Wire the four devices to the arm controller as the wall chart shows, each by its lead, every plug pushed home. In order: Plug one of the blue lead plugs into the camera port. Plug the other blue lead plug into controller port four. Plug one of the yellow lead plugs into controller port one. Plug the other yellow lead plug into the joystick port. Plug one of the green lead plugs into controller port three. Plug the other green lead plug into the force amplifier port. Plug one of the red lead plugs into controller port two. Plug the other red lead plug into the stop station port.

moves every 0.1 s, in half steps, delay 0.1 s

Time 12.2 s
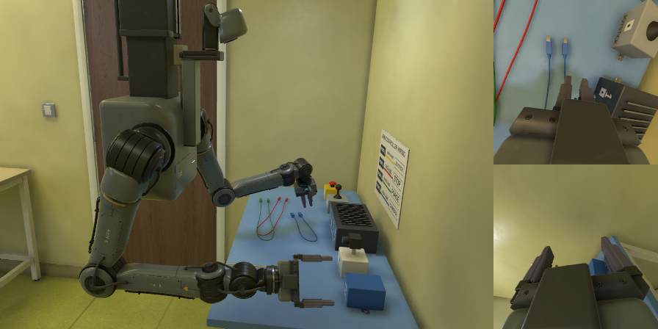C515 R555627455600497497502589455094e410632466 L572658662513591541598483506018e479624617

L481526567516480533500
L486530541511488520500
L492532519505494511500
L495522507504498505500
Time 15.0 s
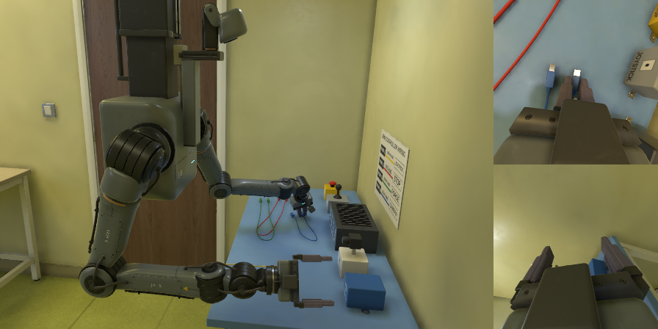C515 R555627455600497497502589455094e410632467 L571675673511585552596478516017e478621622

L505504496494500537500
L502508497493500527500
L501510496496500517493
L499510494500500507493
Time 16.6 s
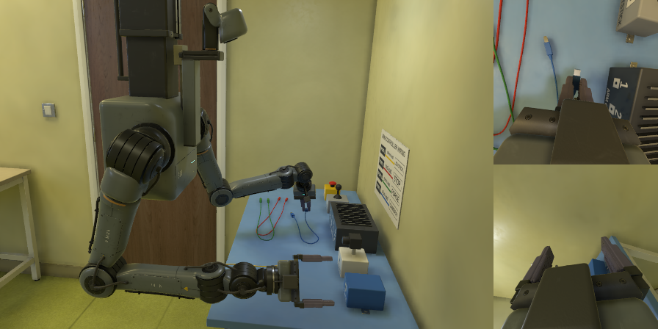C515 R555627455600497497502589455094e410632466 L572658647525591534594485470014e472629608

L500478398496556488500
L498482394501556488500
L497484391505556489500
L497486391508556491500
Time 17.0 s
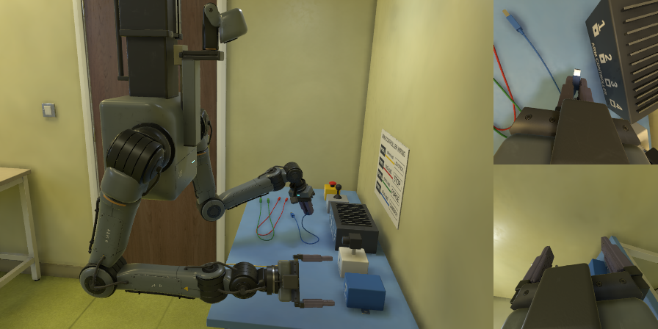C515 R555627455600497497502589455094e410632467 L571654624545588519571478433014e465635588

L497488391510556492500
L498490390509554494500
L497494388512552496500
L497496388514550497500
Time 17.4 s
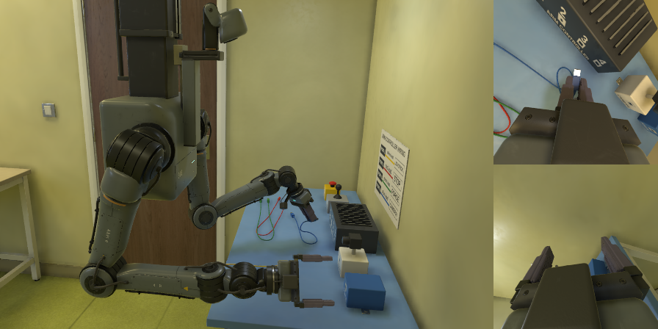C515 R555627455600497497502589455094e410632467 L570651600554584505537482409014e460636576

L497500391514550500500
L500504391515548503500
L502510392515544503500e508500520
L506518410514538505500e519500525
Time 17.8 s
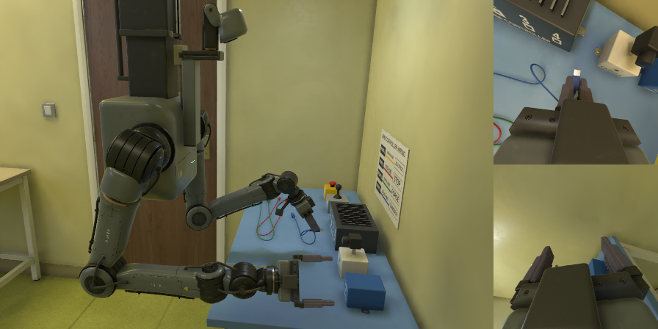C515 R555627455600497497502589455094e410632467 L569652575553585496502494400014e458637578

L513524429510530507500e525498520
L518526452504518505500
L519524476502508501500
L511516495
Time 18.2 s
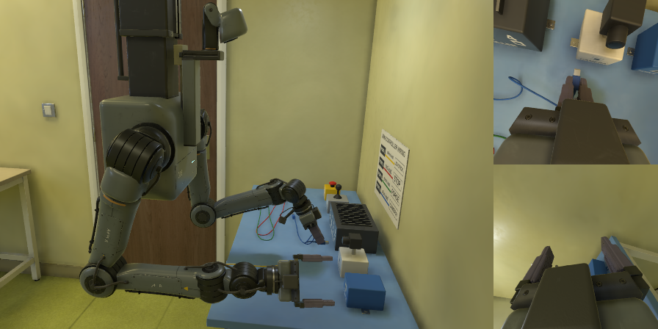C515 R555627455600497497502589455094e410632467 L573658564550586493486500401014e463636583

hold
L500502500
hold
L500500500
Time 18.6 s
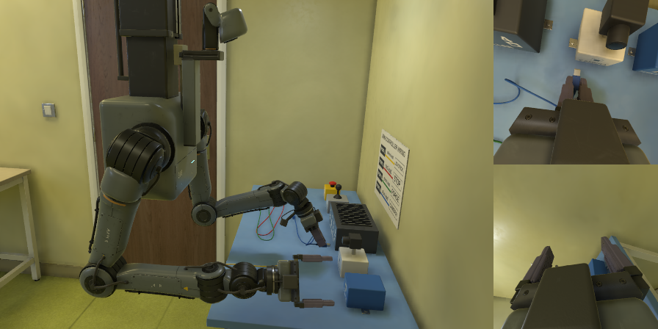C515 R555627455600497497502589455094e410632467 L573658564550586493487499401014e463636585

L501500498
L502506489501500503500
L506514480
L508518471502500501500
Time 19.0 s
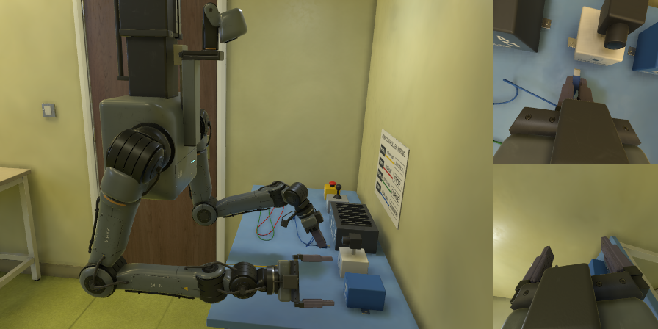C515 R555627455600497497502589455094e410632467 L574660562549587493487500401014e465636586

L505524467
L504524466
L507522468
L510516475
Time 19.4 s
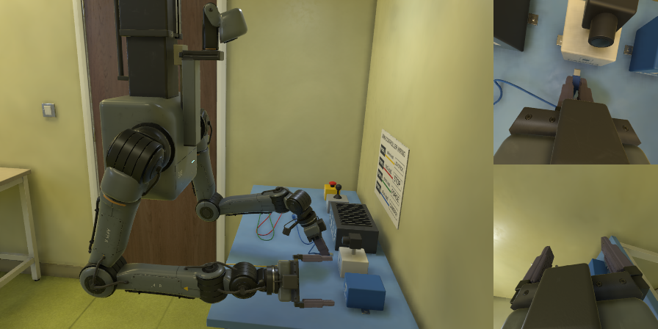C515 R555627455600497497502589455094e410632467 L575665555549587494487500401014e468634593

L512510486
L513504492
L515500496
L515500496
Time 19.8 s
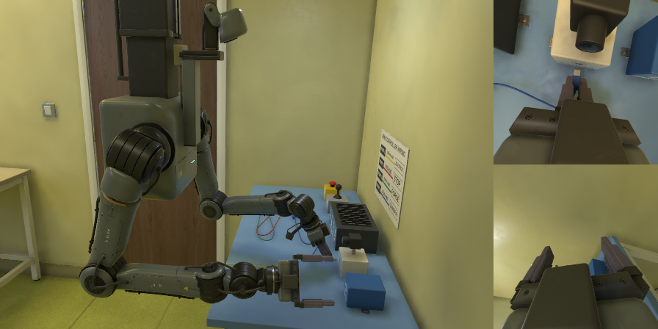C515 R555627455600497497502589455094e410632467 L578666553549587494487500401014e471633593

L517500497
L518498498
L518498498
L521494498498500496500
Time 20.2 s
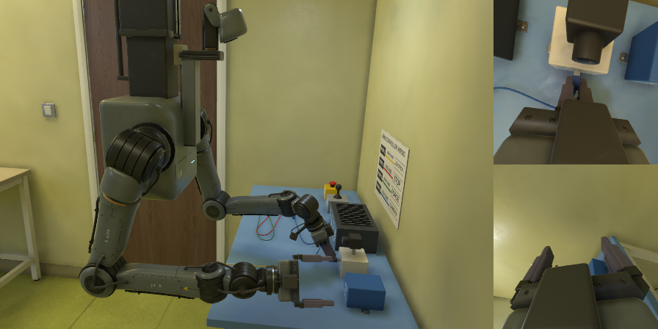C515 R555627455600497497502589455094e410632467 L581666552548587494486500401014e475633592

L523492499497500493500
L524490500498500492500
L530488499500498490500
L530486499498498492500
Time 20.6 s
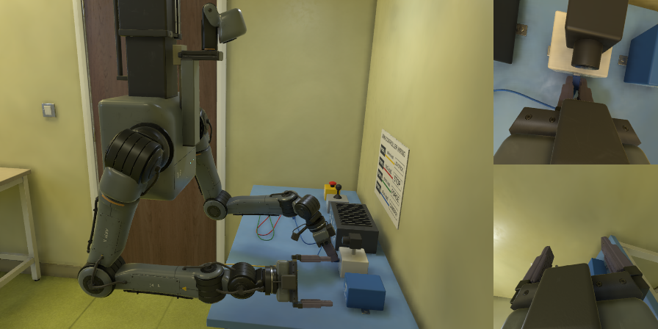C515 R554627455600497497502589455094e410632467 L583666552550587494486500401014e476632593

hold
L523488499497500493500
L522488500499500494500
L513492499499500497500
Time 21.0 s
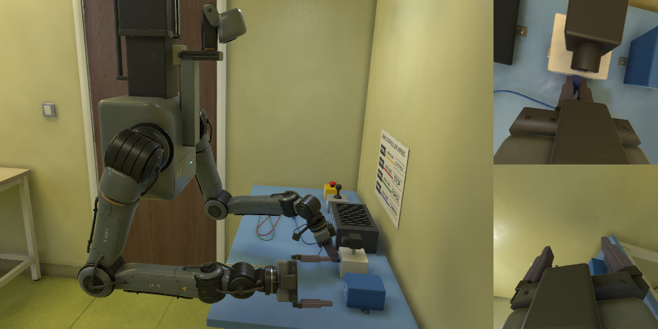C515 R554627455600497497502589455094e410632467 L583666552549587493486500401014e477632592

L503498499500500500500
L500500500500500500500
L497502501500500500500
L496502499
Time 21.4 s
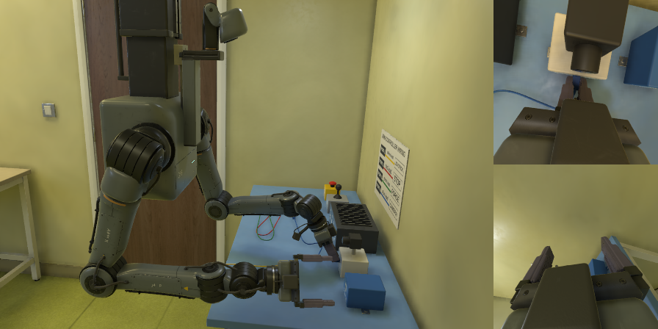C515 R555627455600497497502589455094e410632467 L583666552549587493486500401014e476633592

hold
L496502499501500503500
hold
hold
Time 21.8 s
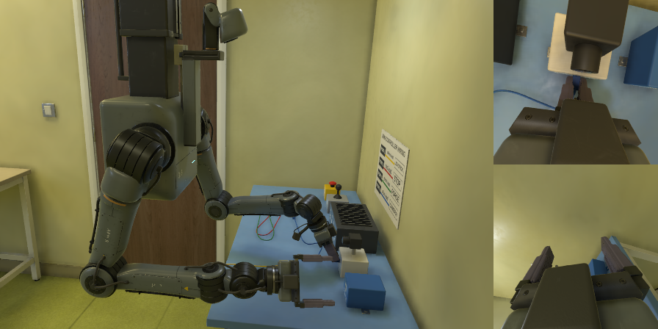C515 R555627455600497497502589455094e410632467 L583666552548587493486500401014e476633592

L498502499
L501500498500500500516
hold
hold
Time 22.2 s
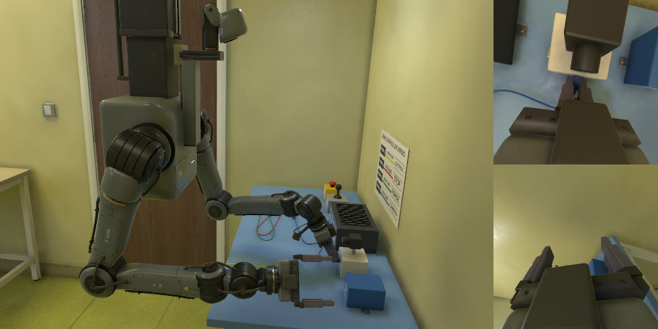C515 R555627455600497497502589455094e410632467 L583666552548587493486500401025e476632592

hold
L500498500
L492488502
L481474506500498500500
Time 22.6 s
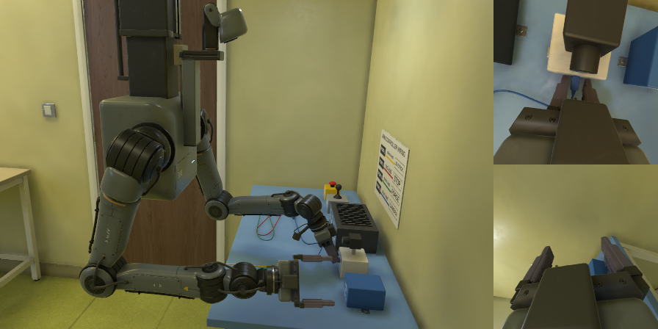C515 R555627455600497497502589455094e410632467 L582664552548587493486500401030e476633591

L471464517498494499500
L467456533494490498488
L466458559491482496500
L467464579488474496500
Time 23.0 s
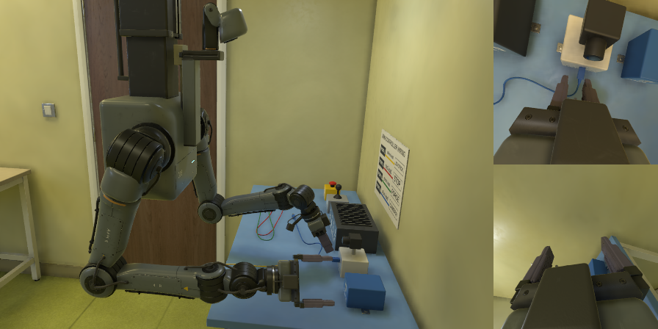C515 R555627455600497497502589455094e410632466 L576656559550586494494496400030e466635586

L471472594486468495500
L477480601485464497500
L483488602488460499500
L486492602490460500500
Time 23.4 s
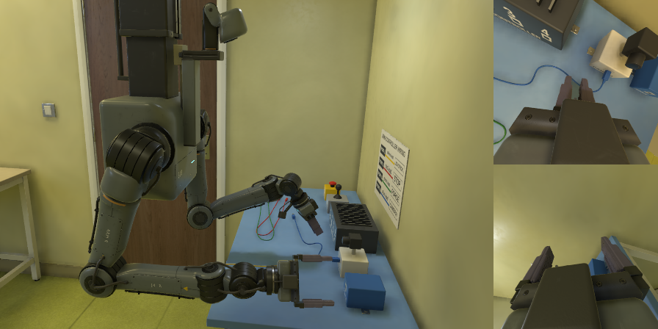C515 R555627455600497497502589455094e410632466 L570652581553585498520485403018e458636577

L487494607490458500500
L485498606491456503500
L485502606494454505500
L488502609495452507500
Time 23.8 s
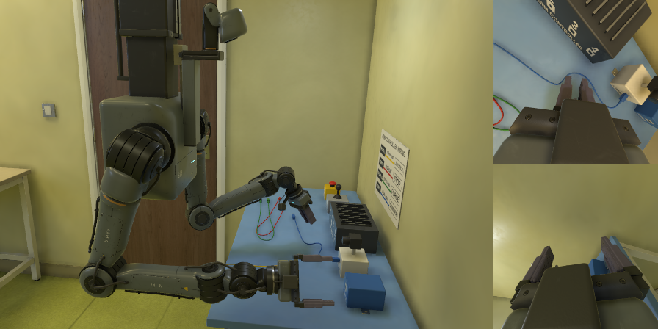C515 R555627455600497497502589455094e410632466 L567651604550586509551479416018e459636578

L487504610498450506500
L487506607500450507500
L485510606504450508500
L487510607506448509500
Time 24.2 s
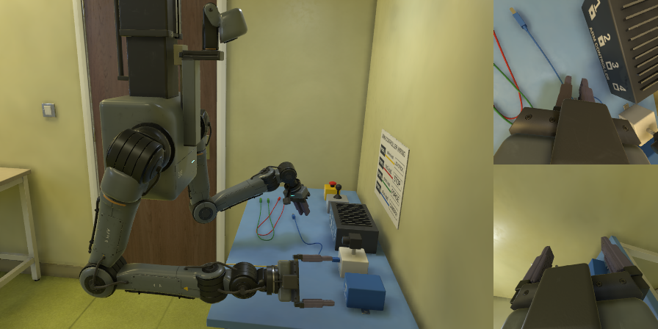C515 R555627455600497497502589455094e410632466 L565653628538589526579483442018e460635596

L487512607510446510500
L487514603515448510500
L487518600518450510500
L487520596518450510500
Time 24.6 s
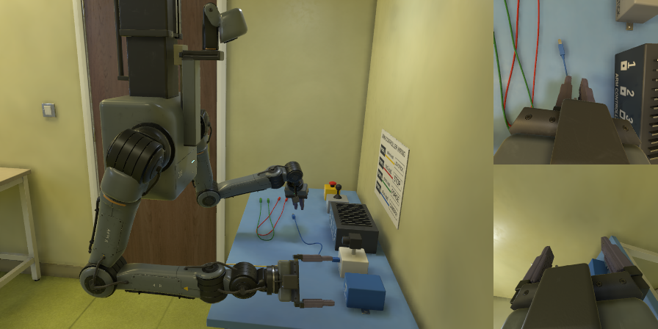C515 R555627455600497497502589455094e410632466 L562656651517587546597493476018e464626619

L487522583519456508500
L491524566517466507500
L492528543513478506500
L497526522508488503500
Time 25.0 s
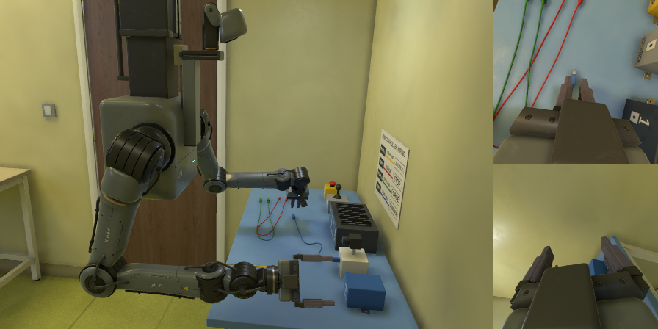C515 R555627455600497497502589455094e410632467 L560662667497580560600500504018e470618630

L498518506
hold
hold
hold
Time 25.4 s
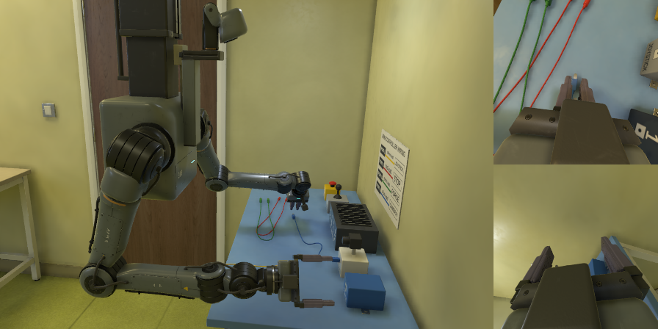C515 R555627455600497497502589455094e410632467 L560664667497580560600500504018e471618631

hold
L500500500
L499500502501500491500
L497500501503500478500
L493504500503500463500
L490512500502500451500e417504511
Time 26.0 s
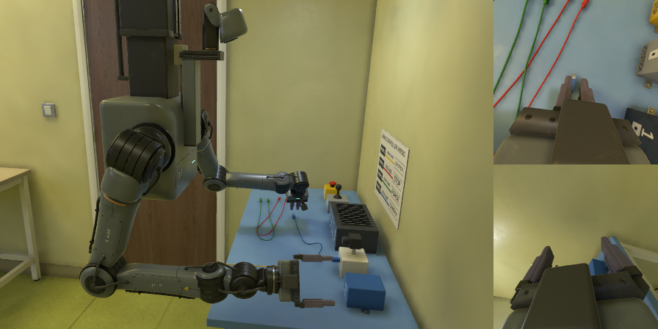C515 R555627455600497497502589455094e410632466 L560664667506579561599489504018e464618632

L490526500501502452500
L493542500501502467500
L498544499500500483500
L500532500
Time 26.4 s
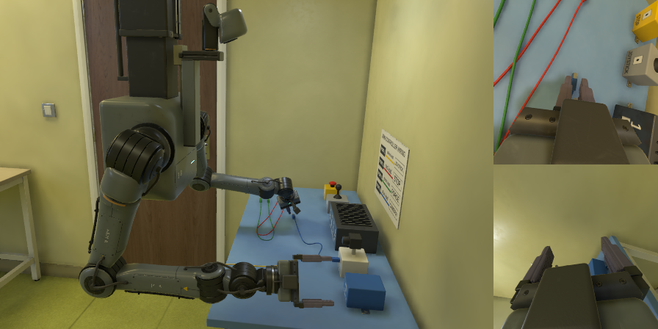C515 R555627455600497497502589455094e410632466 L558672667529573561592460504018e452619633

L504516501
L506510502
L509510501
L508510498499500504500
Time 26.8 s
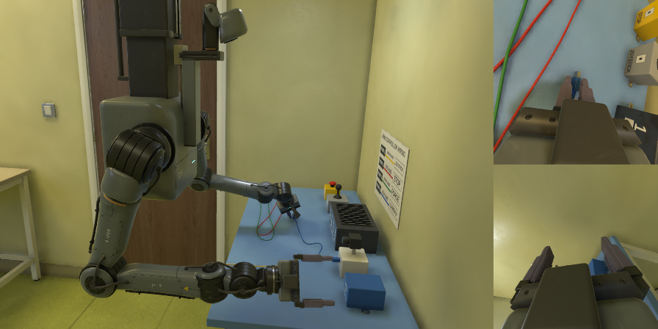C515 R555627455600497497502589455094e410632467 L560673667531573561591458504018e454619632

L507510500499500509500
L507506500500500514500
L508504498500500514496
hold
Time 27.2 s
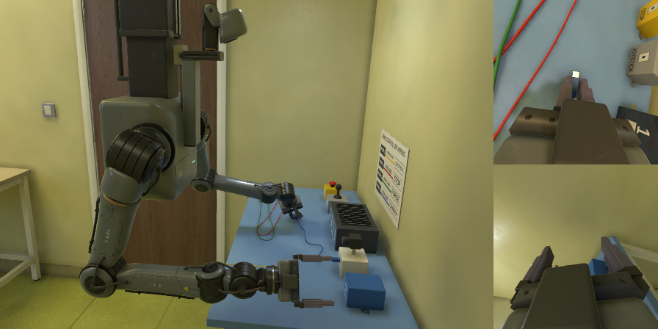C515 R555627455600497497502589455094e410632467 L562674667525575561594466504018e459619632

hold
hold
L501502498499500509500
L504502498497500525497
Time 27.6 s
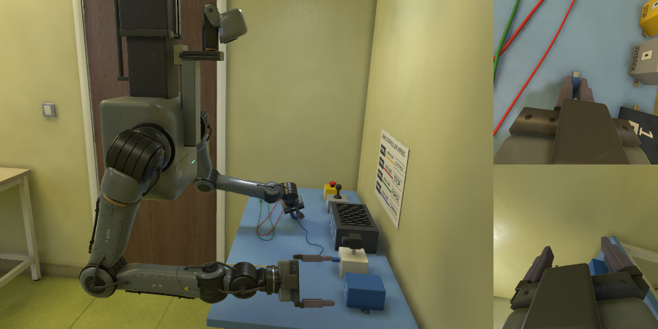C515 R555627455600497497502589455094e410632467 L562674667524575561594467504016e460619631

L505504496498502535497
L506506495497502539500
L503508495498500535500
L503512492499500523500
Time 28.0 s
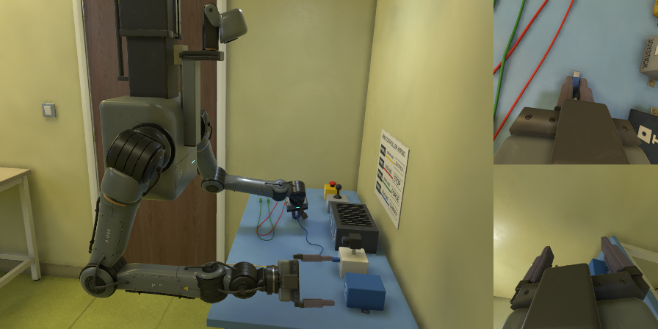C515 R555627455600497497502589455094e410632467 L563674667504580560600492504015e472619629

L500514493499500512493
L499510494499500504493
L499510494499502502493
hold
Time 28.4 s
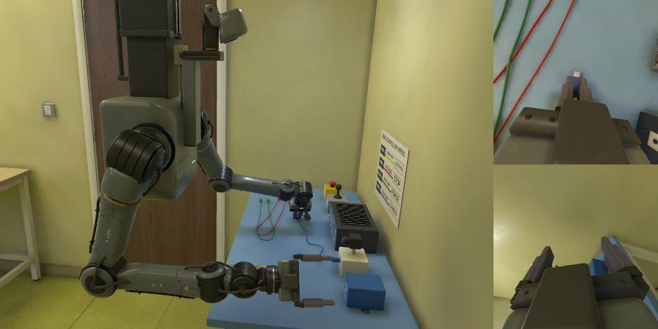C515 R555627456600497497502589455094e410632467 L563675667498579561600500504014e475618629

hold
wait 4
L499494494498500499500
L500476493497504498500
L504454488498514492500
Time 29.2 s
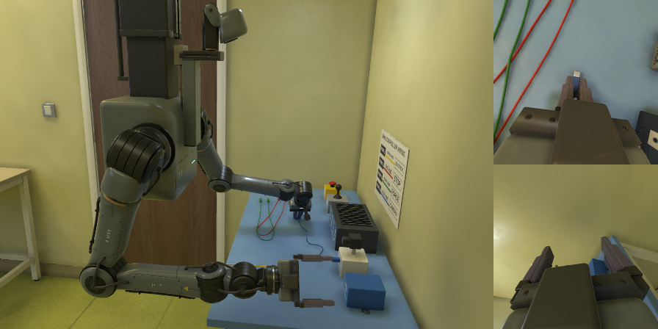C515 R555627455600497497502589455094e410632467 L563674666498580560600499503014e474618629

L508440481501524484500
L512444469503536478500
L516452460505548475500
L516460453507552476500e424492518
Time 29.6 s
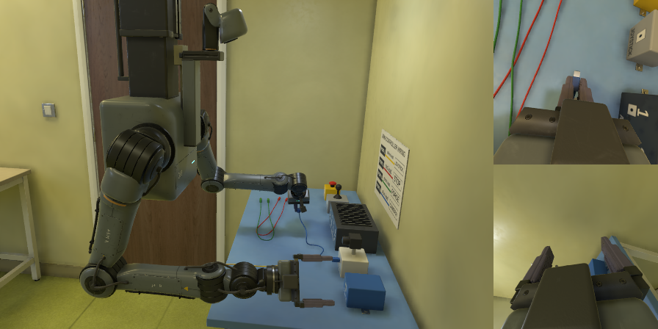C515 R555627455600497497502589455094e410632466 L565662660522578558597486481014e460619631

L516466453509554480500e433480527
L517472451514556483500e442470535
L516476445516556487500e453462540
L514480441517556492500e468456543
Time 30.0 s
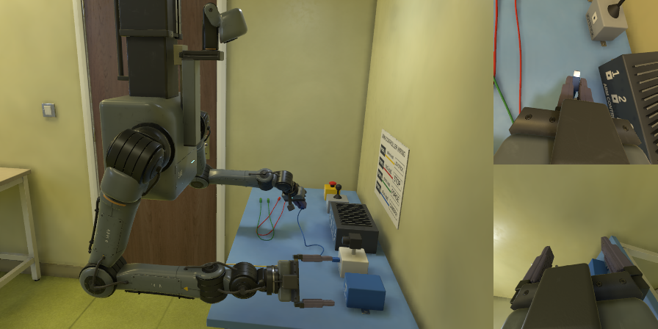C515 R555627455600497497502589455094e410632466 L569655649555568548578477442014e448613639

L515482440519556496500
L514486437519556501500
L513490436518554505500
L512494433518554512500e517466529
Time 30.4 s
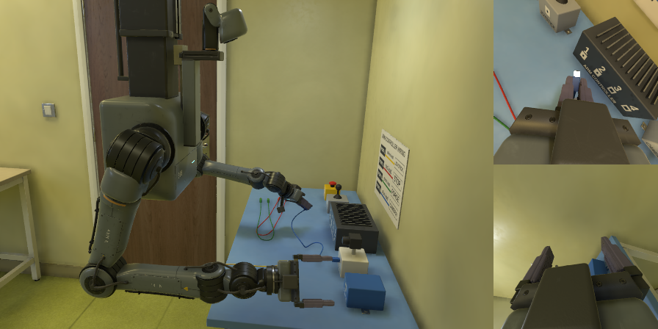C515 R555627455600497497502589455094e410632466 L571651636573561530547487413014e446605646

L513498431516554519500e532468527
L516504431511554522500e550476520
L516512431506550526500
L519520438501542527500
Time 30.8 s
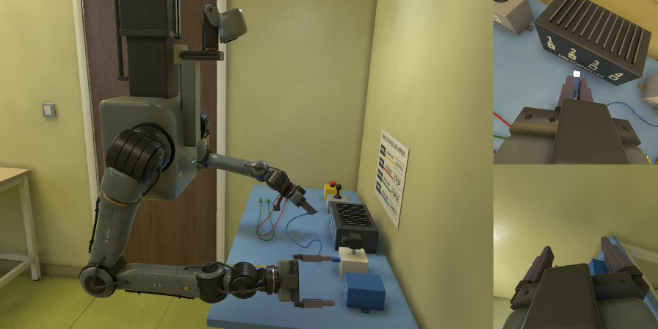C515 R555627455600497497502589455094e410632467 L574651620572569507509501400014e455599651

L522526450497534525500
L523528467498520518500
L520528485499508509500
L512518494
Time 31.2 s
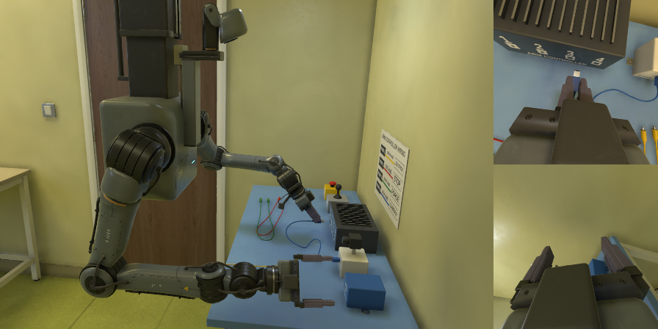C515 R555627455600497497502589455094e410632467 L579658611560580492487500401014e467602647

hold
L501500503500500500500
hold
L500500500
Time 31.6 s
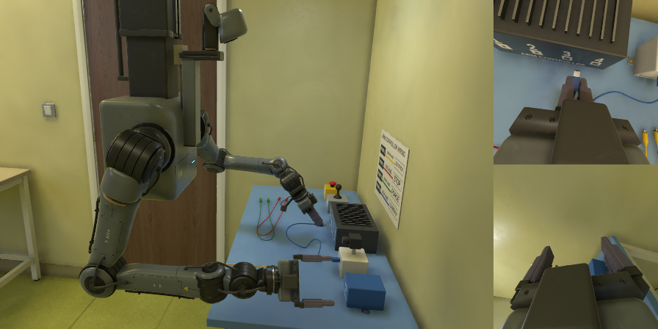C515 R555627455600497497502589455094e410632467 L579658610560580492487500401014e468603647

hold
hold
L504506491502500501500
L506512480501500503500
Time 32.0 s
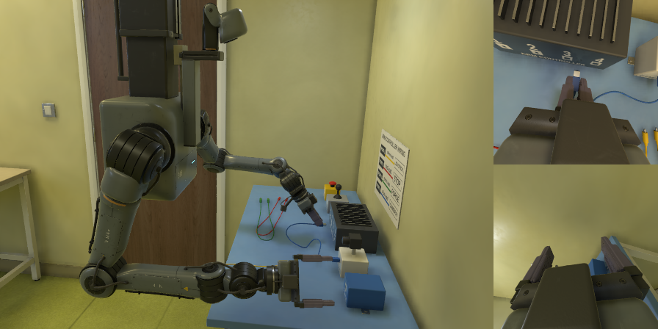C515 R555627455600497497502589455094e410632467 L580659610560580492487500401014e469603646

L507518468
L505524465
L505524465
L505520467
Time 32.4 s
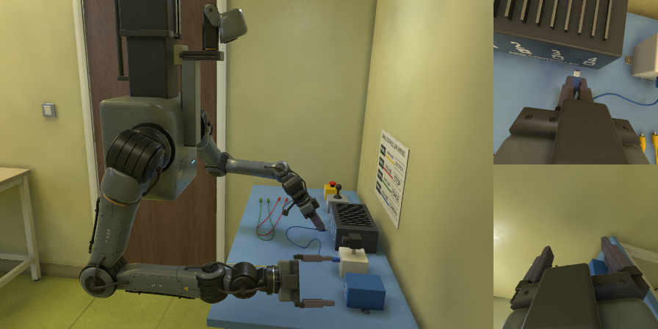C515 R555627455600497497502589455094e410632467 L581664602559581492487500401014e471608642

L509514477
L513508485
L515504493
L515502496
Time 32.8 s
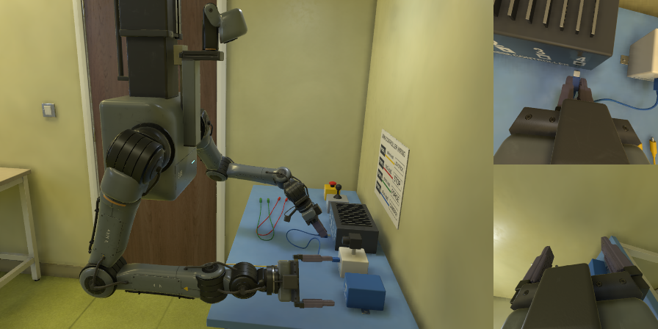C515 R555627455600497497502589455094e410632467 L583666599559581492487500401014e473610639

L515500496
L516500499
L518498498
L521498498501500498500
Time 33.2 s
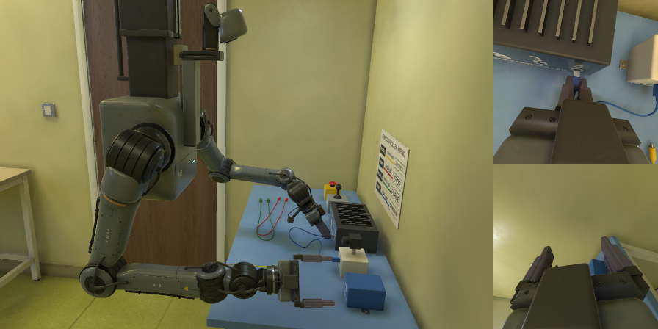C515 R555627455600497497502589455094e410632467 L586666598559581492487500401014e476611637

L521494498501500496500
L523490499497500493500
L528488498497500491500
L533484498
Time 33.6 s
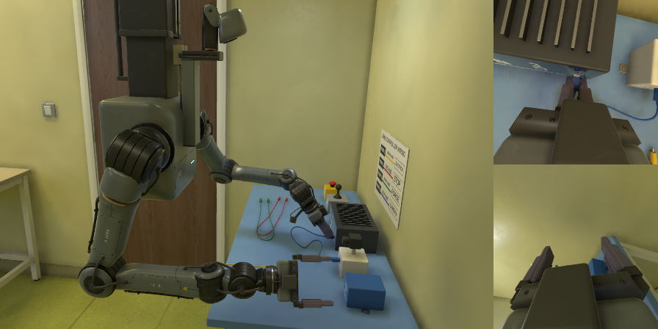C515 R554627455600497497502589455094e410632467 L588666598559580492486500401014e478611636

L530484499498498492500
L526486498498498492500
hold
L523488499499500494500
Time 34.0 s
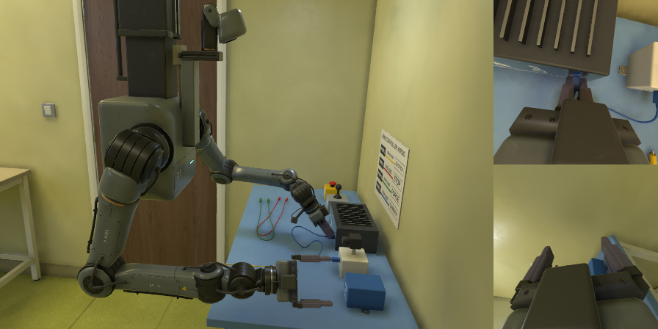C515 R554627455600497497502589455094e410632467 L589666598560580492487500401014e478611635

L514492500499500497500
L504498501500500500500
L500500500500500500500
L496502499502500501500
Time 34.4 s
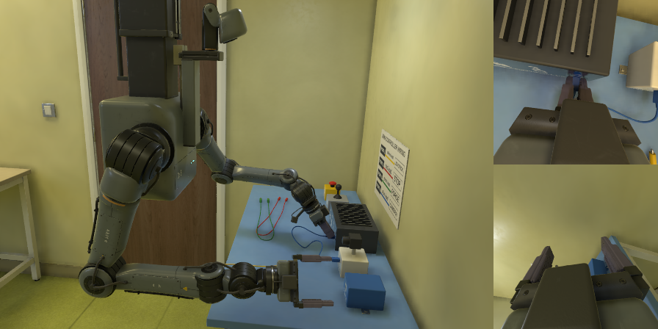C515 R555627455600497497502589455094e410632467 L589666598559581492487500401014e478611636

L496504499
L496504499499500502500
hold
hold
